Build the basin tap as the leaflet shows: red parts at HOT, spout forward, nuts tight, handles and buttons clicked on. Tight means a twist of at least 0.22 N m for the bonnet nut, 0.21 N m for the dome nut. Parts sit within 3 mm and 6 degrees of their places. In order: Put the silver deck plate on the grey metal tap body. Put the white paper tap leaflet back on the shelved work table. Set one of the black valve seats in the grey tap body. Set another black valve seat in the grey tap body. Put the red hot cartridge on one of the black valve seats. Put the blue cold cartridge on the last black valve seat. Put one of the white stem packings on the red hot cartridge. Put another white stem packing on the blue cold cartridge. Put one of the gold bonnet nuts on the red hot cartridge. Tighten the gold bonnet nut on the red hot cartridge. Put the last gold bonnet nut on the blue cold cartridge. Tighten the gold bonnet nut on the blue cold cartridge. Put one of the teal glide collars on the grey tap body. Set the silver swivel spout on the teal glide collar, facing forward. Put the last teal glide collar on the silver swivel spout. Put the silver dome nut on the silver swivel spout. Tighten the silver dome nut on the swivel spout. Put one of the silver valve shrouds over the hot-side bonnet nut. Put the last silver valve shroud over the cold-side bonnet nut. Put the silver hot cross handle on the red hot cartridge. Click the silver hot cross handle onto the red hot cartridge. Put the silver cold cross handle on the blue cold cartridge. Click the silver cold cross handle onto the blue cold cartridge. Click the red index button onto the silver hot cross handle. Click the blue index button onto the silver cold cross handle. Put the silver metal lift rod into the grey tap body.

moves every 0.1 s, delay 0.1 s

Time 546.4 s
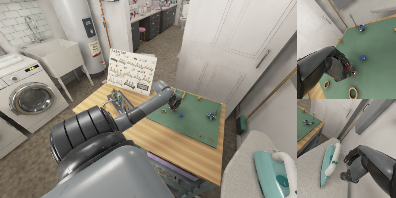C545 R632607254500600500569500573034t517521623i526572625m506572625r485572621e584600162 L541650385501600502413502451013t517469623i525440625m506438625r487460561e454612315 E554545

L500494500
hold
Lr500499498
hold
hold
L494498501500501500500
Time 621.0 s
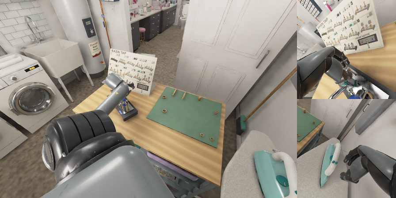C545 R632607254500600500569500573034t517521623i526572625m506572625r485572621e584600162 L455633402500600508514508401026t517475623i525432625m506432624r487459565e424606293 E554545

L500492500
L500482500
L499472499
L500465495e492491507
L501462489
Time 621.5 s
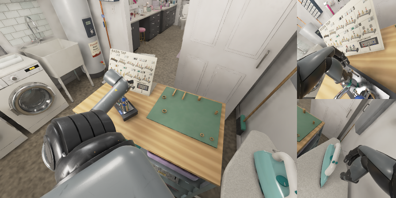C545 R632607254500600500569500573034t517521623i526572625m506572625r485572621e584600162 L455628402500600509514508401026t517475623i525432625m506432624r487460567e423604295 E554545

L502464482
L503469475
L503474471
L503478471
L502484478
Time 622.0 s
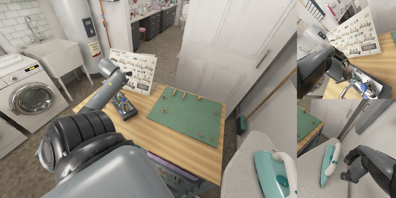C545 R632607254500600500569500573034t517521623i526572625m506572625r485572621e584600162 L457608391500600509514509401026t517475623i525432625m506432624r487460567e419602293 E554545

L501491487
L501496494
hold
hold
hold
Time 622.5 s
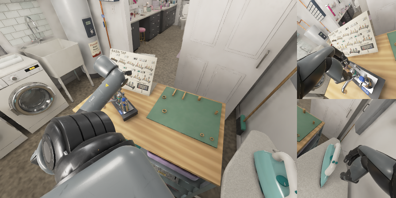C545 R632607254500600500569500573034t517521623i526572625m506572625r485572621e584600162 L458603385500600509514509401026t517475623i525432625m506432624r487460567e418601290 E554545

hold
hold
hold
hold
hold
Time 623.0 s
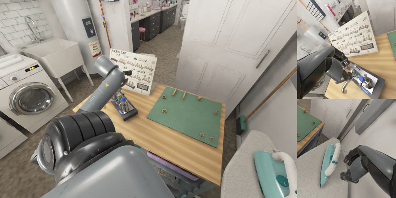C545 R632607254500600500569500573034t517521623i526572625m506572625r485572621e584600162 L458603385500600508514508401026t517475623i525432625m506432624r487460567e418601290 E554545

hold
hold
hold
hold
hold
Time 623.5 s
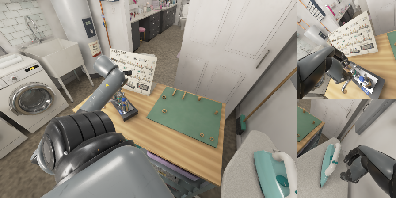C545 R632607254500600500569500573034t517521623i526572625m506572625r485572621e584600162 L458603385500600508514508401026t517475623i525432625m506432624r487460567e418601290 E554545

done
